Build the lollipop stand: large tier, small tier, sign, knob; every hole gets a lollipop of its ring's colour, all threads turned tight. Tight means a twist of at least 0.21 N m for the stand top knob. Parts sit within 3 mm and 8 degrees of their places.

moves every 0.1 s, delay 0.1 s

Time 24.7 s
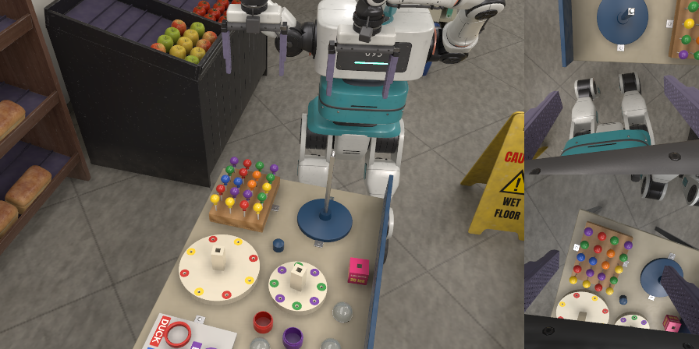C543 R492675527500600500600500492128e465625595 L556677505500600500400500508128e627624527

hold
B505500500
B516500500
B526500499
B526500499
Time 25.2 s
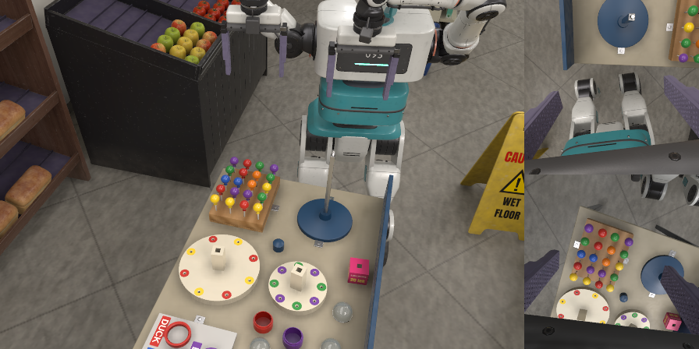C543 R492675522500600500600500492128e465625590 L556677499500600500400500508128e626624520

B515500500
hold
hold
hold
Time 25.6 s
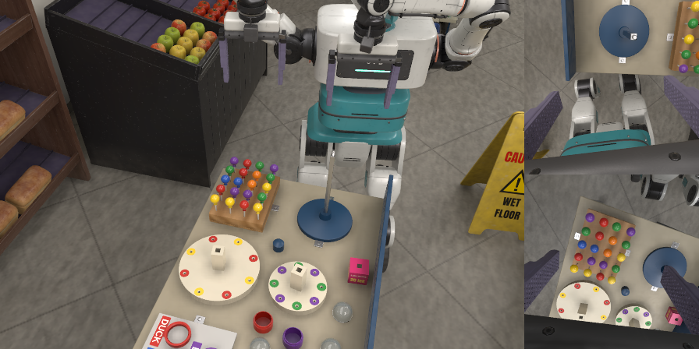C543 R491675518500600500600500492128e464625585 L555677495500600500400500508128e626624516

hold
hold
hold
hold
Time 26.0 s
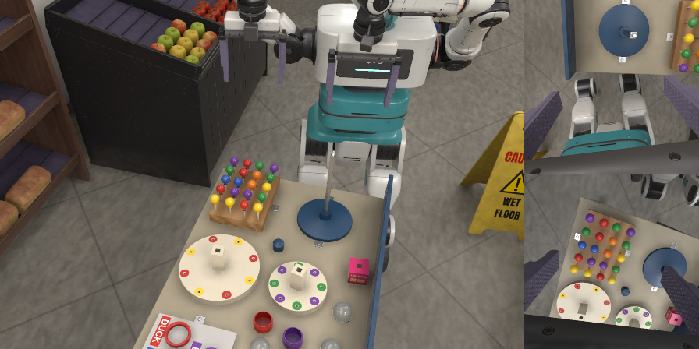C543 R491675518500600500600500492128e464625586 L555677495500600500400500508128e626624517

hold
R500500500500500500460 L510500500
R500500500500500500460 L521500500
R501500500500500500460 L533500499
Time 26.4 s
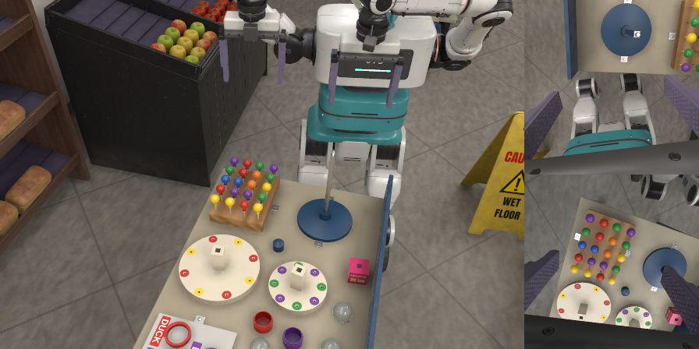C543 R491675518500600500600500492128e464625586 L560677495500600500400500508128e631623516

L541500499
R500500500 L545500499e543499504
R500500500500500500460 L546500499e542500506
R500499500500500500468 L545499500e541503506
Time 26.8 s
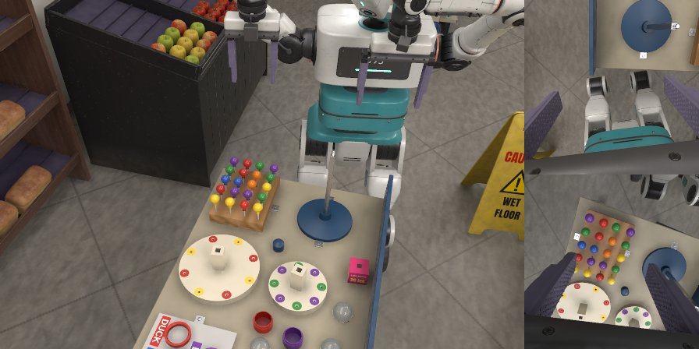C543 R491675518500600500600500492067e464625586 L579677494499600500400499508128e650623518

R500500500 L545499499e539506507
L545500499e538508508
L544500499e537509509
L545500499e535510510
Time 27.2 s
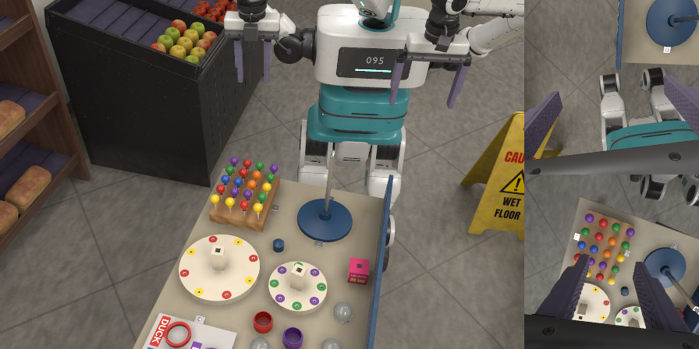C543 R491675518500600500600500492056e464625586 L599677494499600500400499508128e668627521

L545500499e534512511
L545500500e533514512
L544500500e531515513
L544500499e529516514
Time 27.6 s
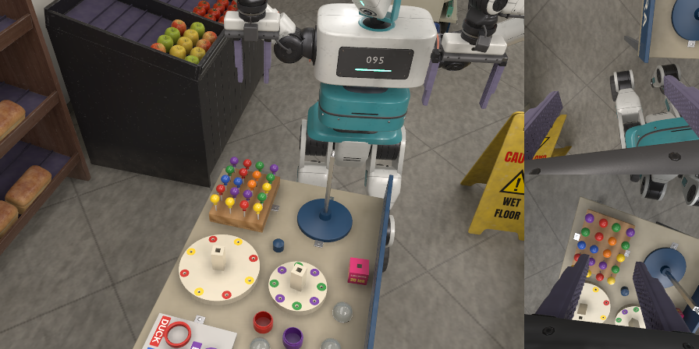C543 R491675518500600500600500492056e464625586 L619677494499600500400499508128e683633527

L545500499e527517514
L545500499e525518514
L543500499e522518514
L535500499e516514511
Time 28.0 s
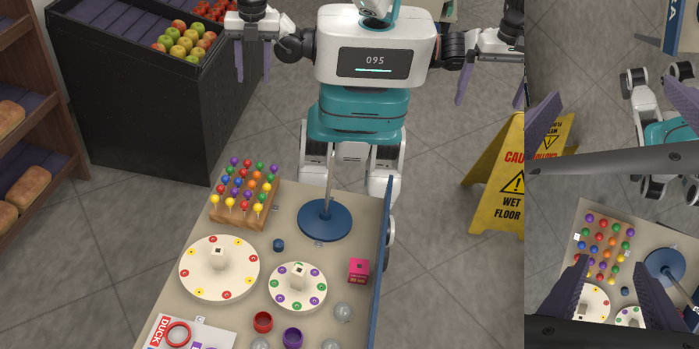C543 R491675518500600500600500492056e464625586 L639677494499600500400499508128e695642534

L525499500
L513499500
L503500500
hold
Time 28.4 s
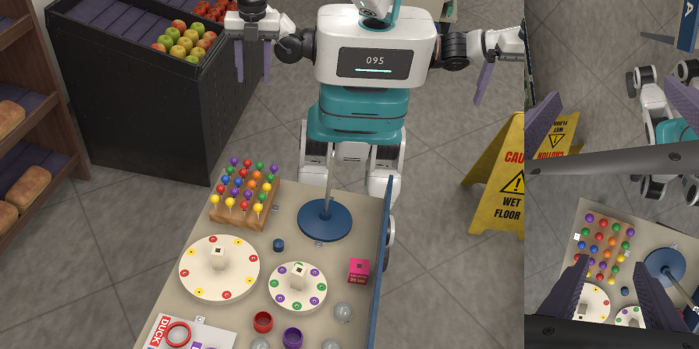C543 R491675518500600500600500492056e464625586 L646677494499600500400499508128e698645536

hold
hold
R499500500500501500500
R497500499499503499500
R494499498498506498500
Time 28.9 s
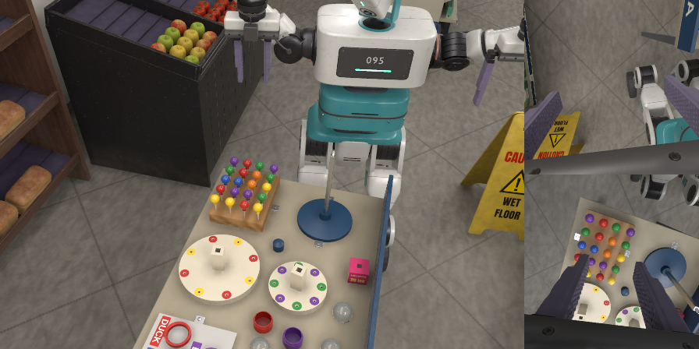C543 R491675518500600500600500491056e464626586 L646677494500600500400500508128e698644536

R490499498497510497500
R486500497496513496500
R484501496496516495500
R481502495496519493500
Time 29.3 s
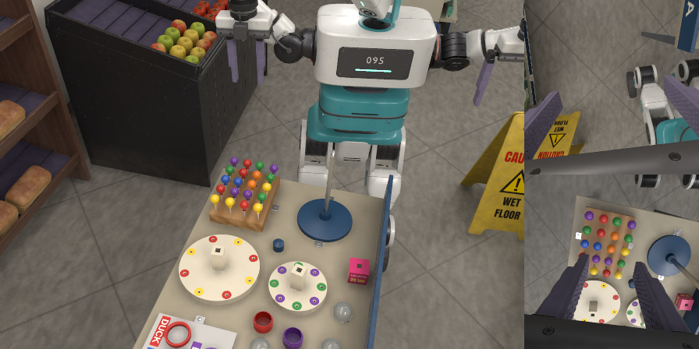C543 R486675516506600494596493474056e461630590 L646677494500600500400500508128e698644536

R478503495495522492500
R476505495495524491500
R475508494496526489500
R474511492497528487500
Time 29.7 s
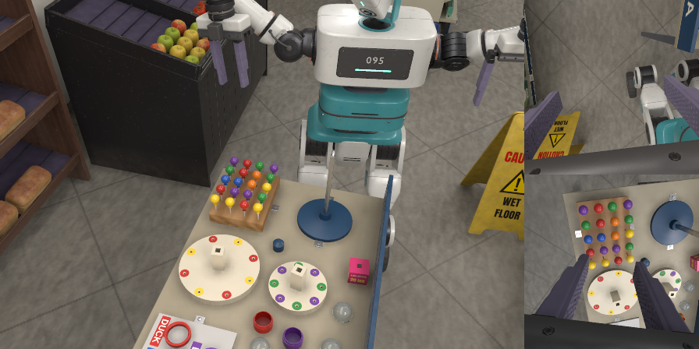C543 R477676514514598485583480448056e456636594 L646677494500600500400500508128e698644536

R474514491498529486500e486527509
R474517489499529485500e485531506
R476521487501529483500e485532502
R479525485503529482500e486533499
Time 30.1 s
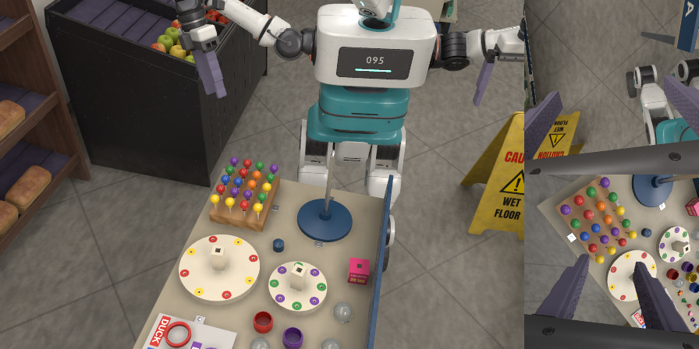C543 R464684509528592471540462417056e448652598 L646677494500600500400500508128e698644536

R483528481504529482500e486536495
R488531478506528482500e487535490
R493532475508527481500e489533486
R499534472510525482500e491530482
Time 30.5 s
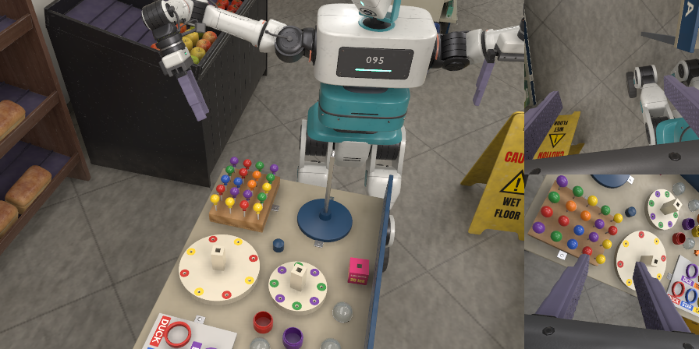C543 R458697500540584463489465407056e442668593 L646677494500600500400500508128e698644536

R504534468511524483500e491529476
R509532466512523484500e493525472
R514530464513521486500
R518530464514520489500
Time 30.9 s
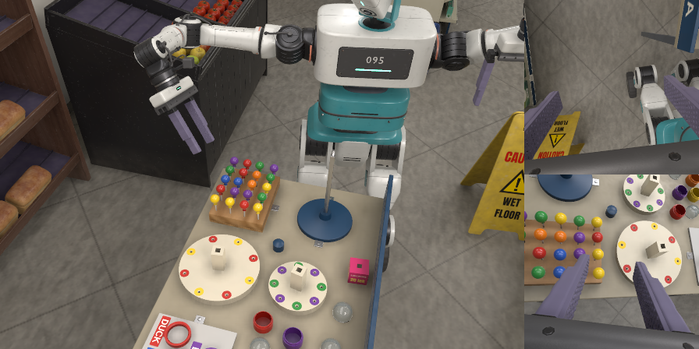C543 R460709488547579462453486413056e440677585 L646677494500600500400500508128e698644536

R520526464514519491500e500510466 Le500500500
R521522465514518493500e501503466
R522519462514520495500e504497461 Le500500500
R521517465513519499500e506493464 Le500500500
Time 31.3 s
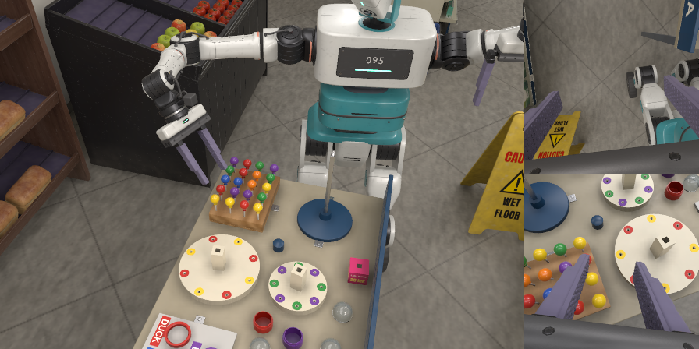C543 R470722470548581466428515432056e441682564 L646677494500600500400500508128e698644536

R516512469511518501500e507490468 Le500500500
R513508471509517502500e509486470
R509505473508517504500e510483472
R504502475506517506500e510482477
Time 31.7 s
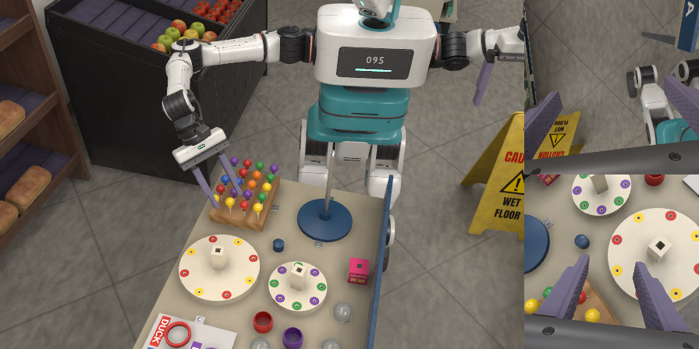C543 R477727456538587468413522457056e445676550 L646677494500600500400500508128e698644536

R500499477504517506500e511480478
R497495479503516507500e511480483
R494492481501515507500e511480484
R492490482500515507500e511479488
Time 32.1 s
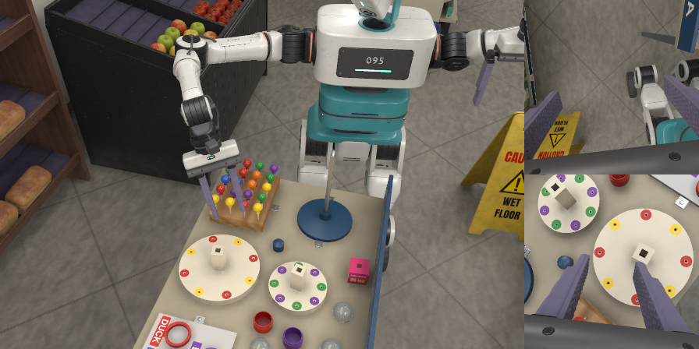C543 R477726446520592467403515482056e450667542 L646677494500600500400500508128e698644536

R490489485499514507500e510481491
R490489487498512506500e509482493
R490488489498510505500e508484495
R490489491498509505500e508485496
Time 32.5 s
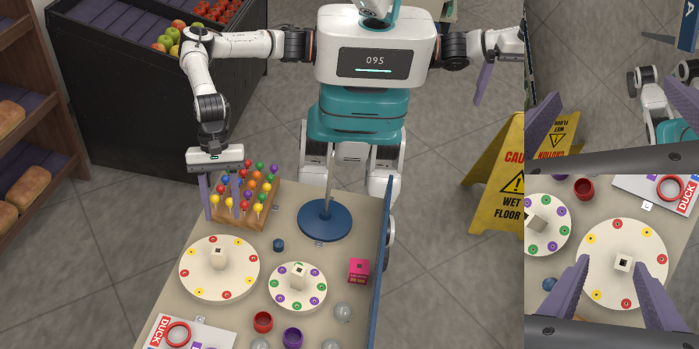C543 R472721439505593463400506502056e454659538 L646677494500600500400500508128e698644536

R492491493498507504500e506489497
R494492494498505503500e504493498
R495495497499503502500e503495499
R497497499499502501500
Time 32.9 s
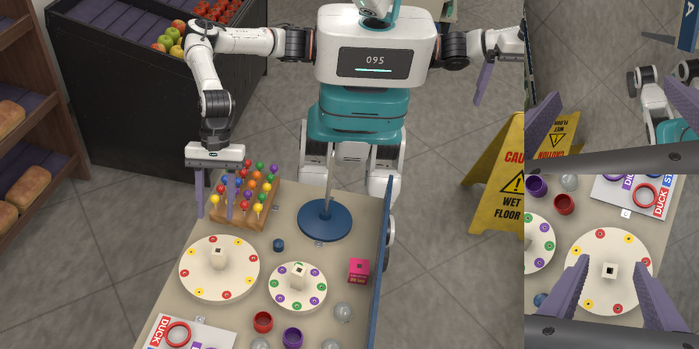C543 R469717436496592460401500512056e456655537 L646677494500600500400500508128e698644536

hold
R500500500
hold
hold
R501508500
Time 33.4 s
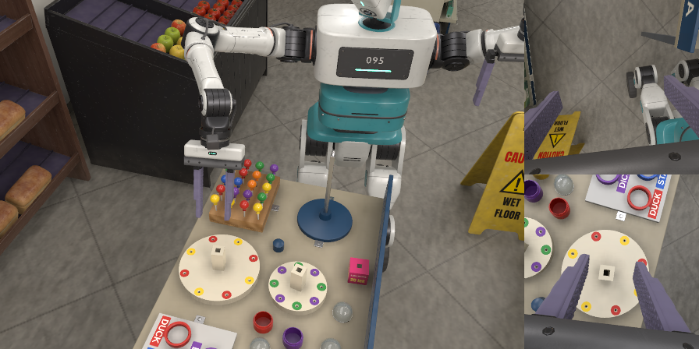C543 R469717436495591459401500513056e456655537 L646677494500600500400500508128e698644536

R501518500
R500532500
R500544500
R500550500500499499500e495523496
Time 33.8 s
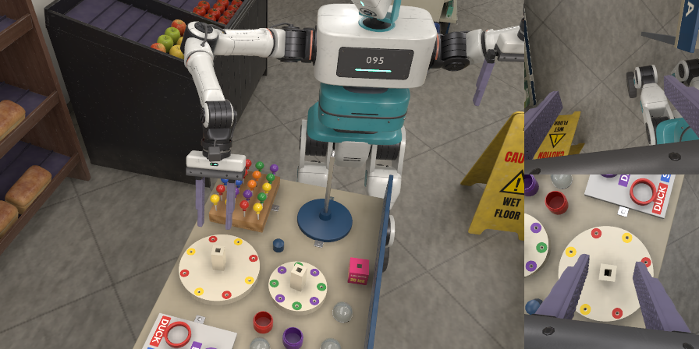C543 R469730436495591460401500513056e455660536 L646677494500600500400500508128e698644536

R500548500e496523495
R500535500500500500500
R500521500
R500510500
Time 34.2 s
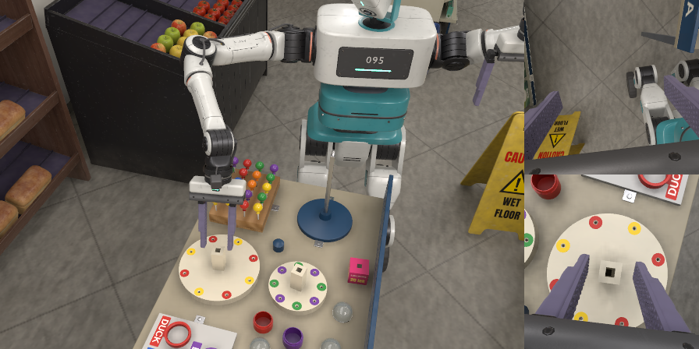C543 R469746436495591460401500512056e454667534 L646677494500600500400500508128e698644536

hold
hold
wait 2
R500505500
R500512501
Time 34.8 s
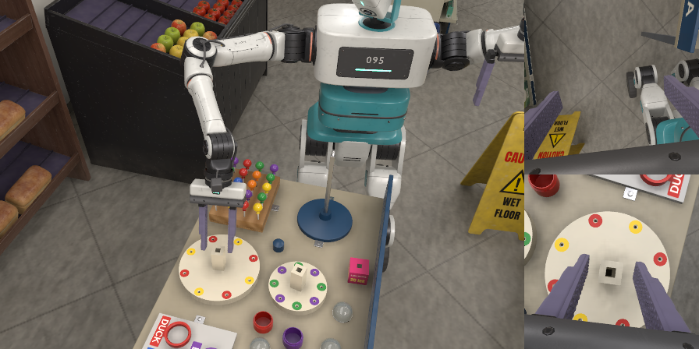C543 R469747436495591460401500512056e454667534 L646677494500600500400500508128e698644536

R500519501
R500523500
R500519499
R500512500
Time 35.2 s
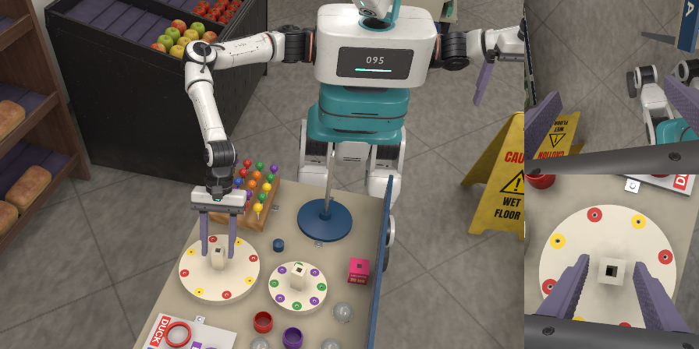C543 R469756436495592460401500512056e455671532 L646677494500600500400500508128e698644536

R500506500
hold
hold
R501499500500500500460
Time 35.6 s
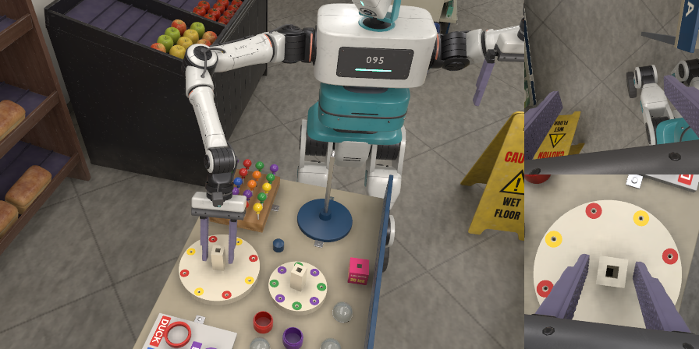C543 R469758436495591460401500512056e455672532 L646677494500600500400500508128e698644536

R501499500500500500460
R500500500500500500460
R500501500500500500460
R500501500500500500469
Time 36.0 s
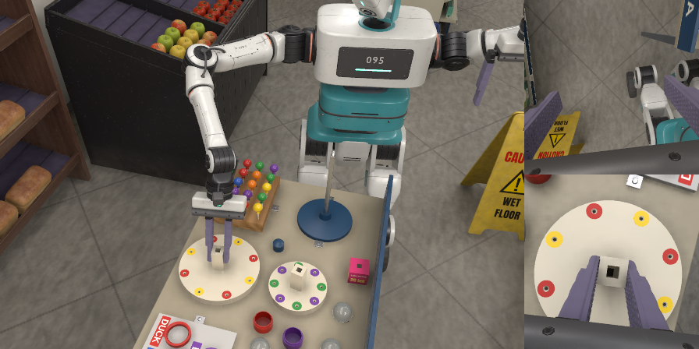C543 R469758436495591460401500512030e455671532 L646677494500600500400500508128e698644536

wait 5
R500494500
R500485500
R500469499
R501457500
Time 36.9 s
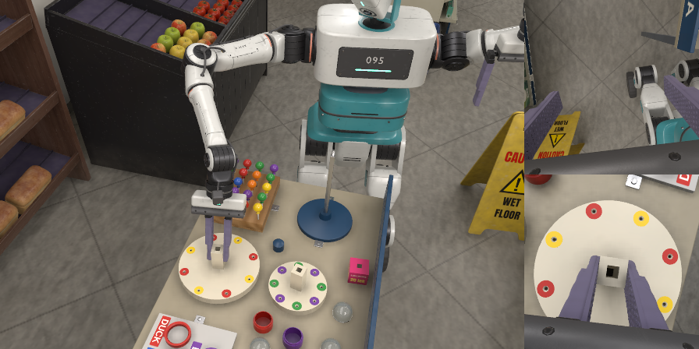C543 R469754436495592460401500512030e454669534 L646677494500600500400500508128e698644536

R504451502e499481508
R509451505500501500500e500479509
R518455511e500480509
R526460515500502500500
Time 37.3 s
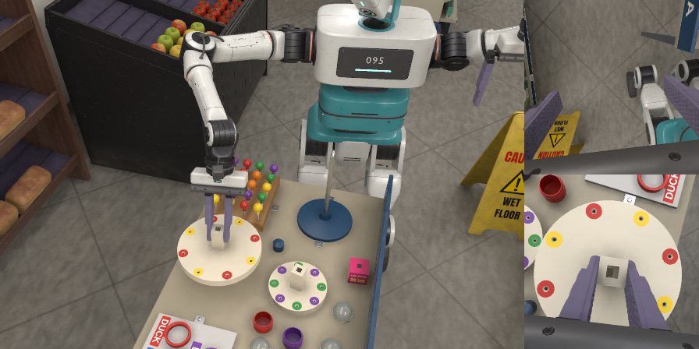C543 R472733438495592460401500513030e454661537 L646677494500600500400500508128e698644536

R530463517
R533465518500501500500
R533466519500502500500
R533465519
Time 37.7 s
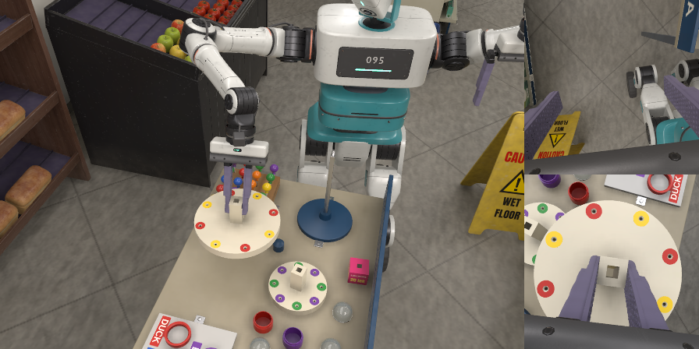C543 R485717446493592460401500515030e455653540 L646677494500600500400500508128e698644536

R533465519500502500500e508480503
R533465519e511478502
R533465519500501500500e512479501
R533466519500502499500e513480500
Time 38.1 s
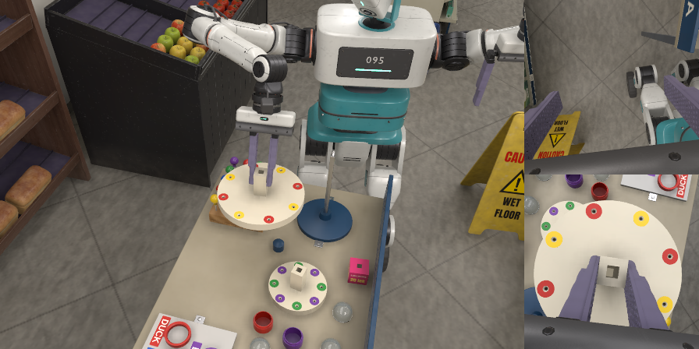C543 R500702455492591460402500518030e459644541 L646677494500600500400500508128e698644536

R534467519500502499500e514479500
R535470520500502500500e516479499
R538478522e518480499
R541488524500502500500
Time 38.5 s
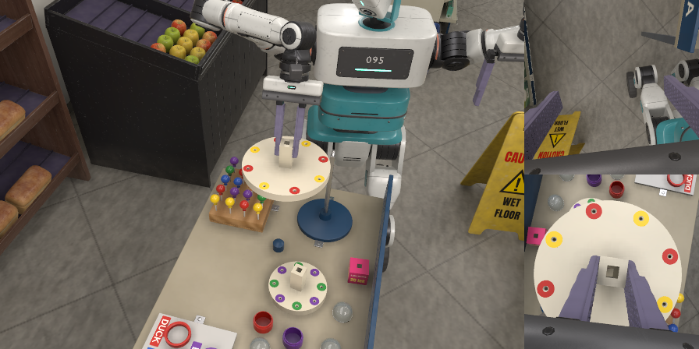C543 R515688464491591461402500521030e467635541 L646677494500600500400500508128e698644536

R543496525
R543500525500502500500
R539502523500502500500
R533503520500502499500
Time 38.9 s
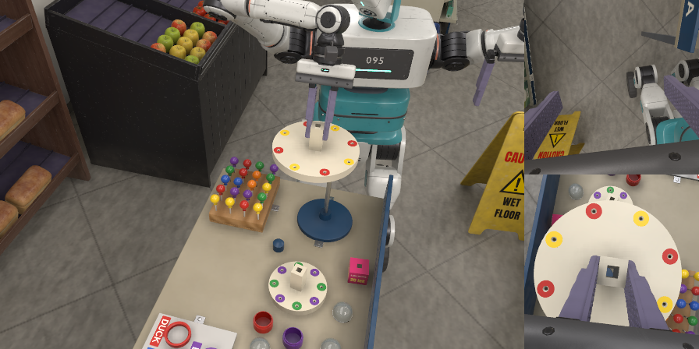C543 R534687475489591461403500525030e477628538 L646677494500600500400500508128e698644536

R521505513
R510506506
R503504502
hold
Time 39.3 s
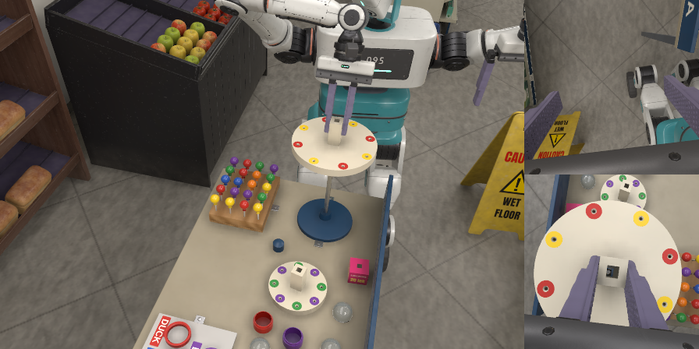C543 R542689480490591461403500526030e480626537 L646677494500600500400500508128e698644536

hold
R500504499
R499509499
R499511499e501500499
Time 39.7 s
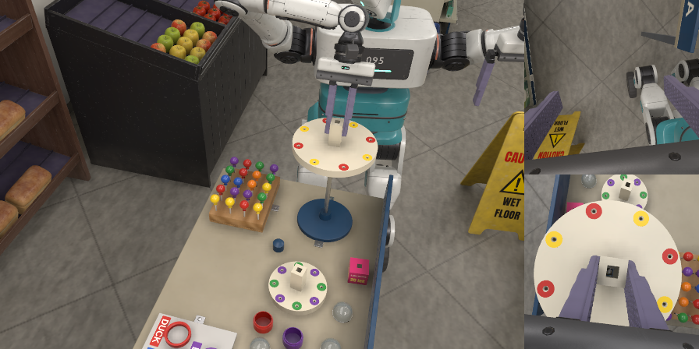C543 R542691480490591461403500526030e480627536 L646677494500600500400500508128e698644536

R500512500
R501512501
R500515501
R500522500
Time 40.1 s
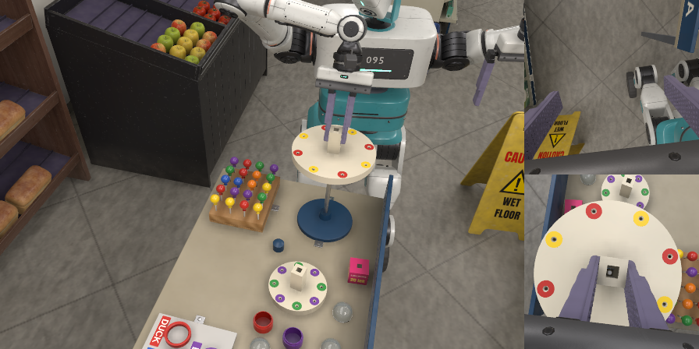C543 R542697480490591461403500526030e480628535 L646677494500600500400500508128e698644536

R500530500
R500540500
R500547500e505510485
R500550500
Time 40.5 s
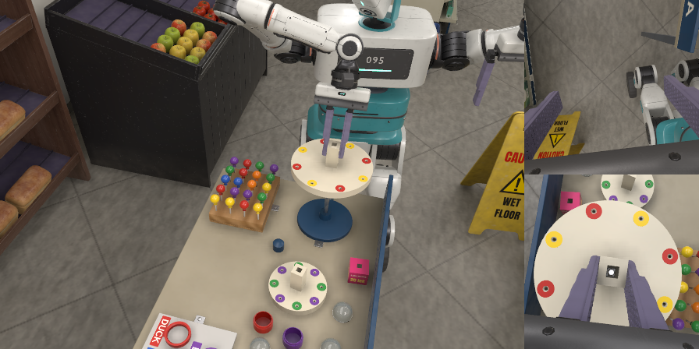C543 R542710480490591461403501526030e480631531 L646677494500600500400500508128e698644536

R500550500
R499550500501501500500
R499548500
R500539500e511515483
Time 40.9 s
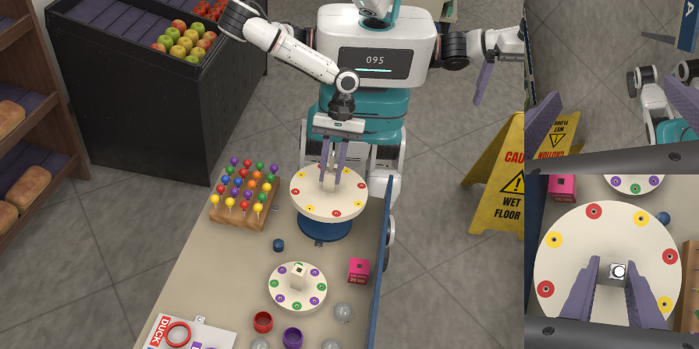C543 R542735480489591461404500527030e484640520 L646677494500600500400500508128e698644536

R500529500
R500518500
R500512500500500500514
R500505500
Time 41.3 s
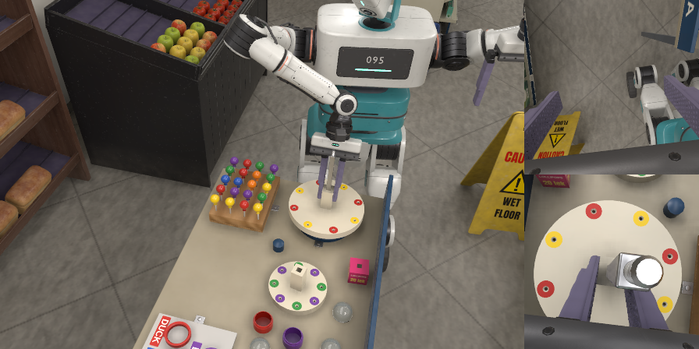C543 R542747480489592461404500527030e487644516 L646677494500600500400500508128e698644536

hold
R499501500
hold
hold
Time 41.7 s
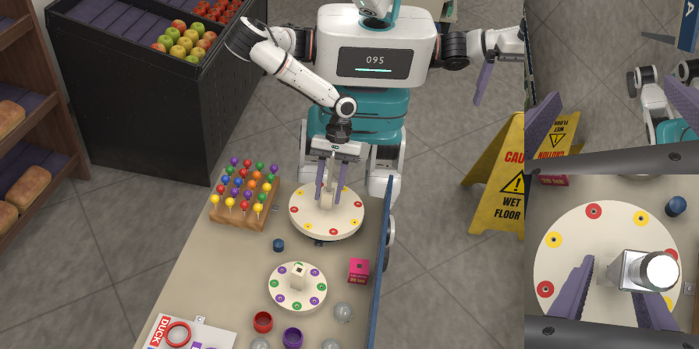C543 R542748480489592461404500527044e487645516 L646677494500600500400500508128e698644536

hold
hold
R500493499
R500485497
R499472493500501500500
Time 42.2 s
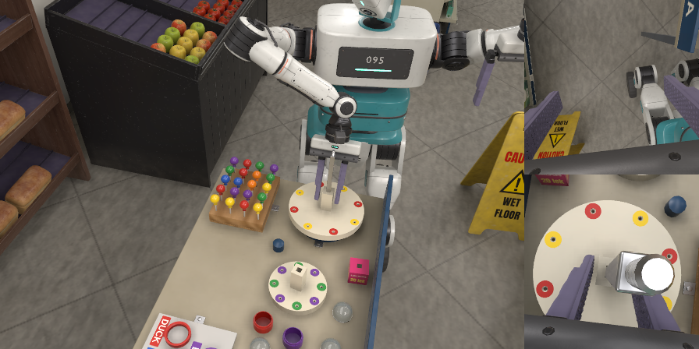C543 R542746480489592461404500527044e486644517 L646677494500600500400500508128e698644536

R498461490500501500512e494482516
R498455487500501500500e494482517
R497455483500502500500e495486515
R494464477500502500500
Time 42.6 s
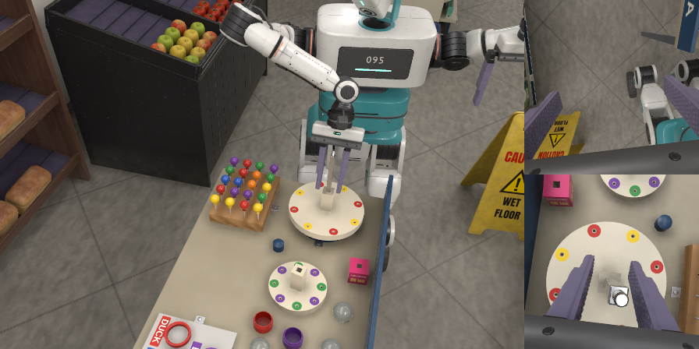C543 R541729475489592461404500529053e483636524 L646677494500600500400500508128e698644536

R491477471500503500500
R488497465500504500500
R485514460500504501500
R483522457500504501500
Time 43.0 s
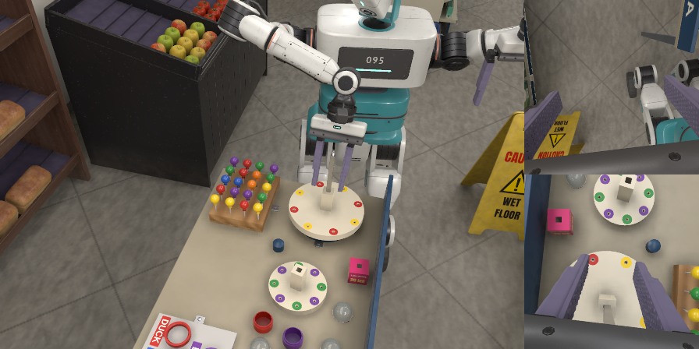C543 R537721463487592462405500533056e483638523 L646677494500600500400500508128e698644536

R483522457499504500500
R482523458499504500500e507518485
R481523458499504500500
R480523458499504500500
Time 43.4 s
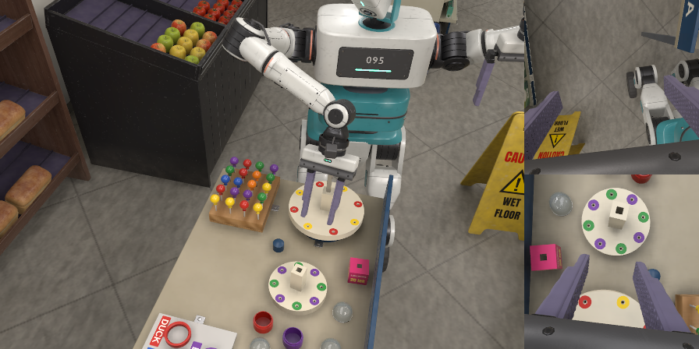C543 R529732442484592464408500539056e487649514 L646677494500600500400500508128e698644536

R480523459498504500500
R482521463498503500500
R486519470499503501500
R492516482
